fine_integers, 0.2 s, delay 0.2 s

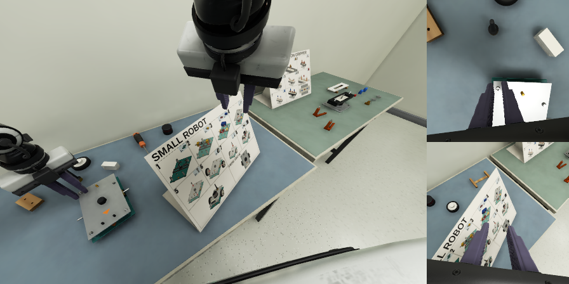R 416 -122 1203, 50 -29 -82, -51 -86 0, 36. L 449 385 910, 1 0 -100, 65 -76 1, 16. Base. Camera 149 -16 1372, 68 -14 -72, -20 -98 0
41586,-12238,120291,27597,-7506,8687,3617,44945,38518,90991,29390,10966,125,1575,0,0,0

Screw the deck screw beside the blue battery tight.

41587,-12242,120279,27597,-7505,8689,3617,44947,38512,90991,25537,18265,130,1575,-1,2,2
